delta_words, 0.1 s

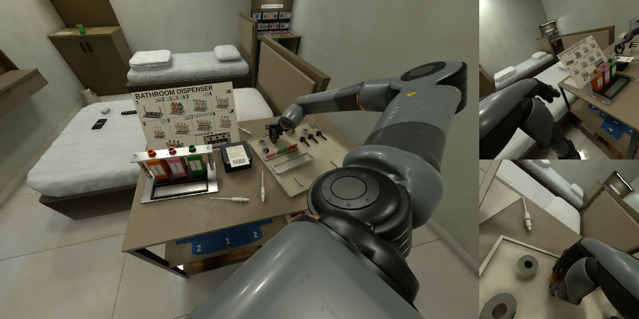R 173 539 626, 0 100 -1, -8 1 100, 18, tips 17 29 123, 25 64 125, 6 64 124, -13 40 64. L -629 261 149, 34 94 6, -15 11 -98, 96, tips 17 13 122, 29 -106 123, 6 -107 125, -18 -107 121. Base. Head -38 48. Camera 564, 0 74 67, 100 0 0

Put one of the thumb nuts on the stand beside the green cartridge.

R left 5 up 16 near 3 ccw 1 close 15t503524491i499487495m500487495r500500497 L right 0t500500500 B500500500
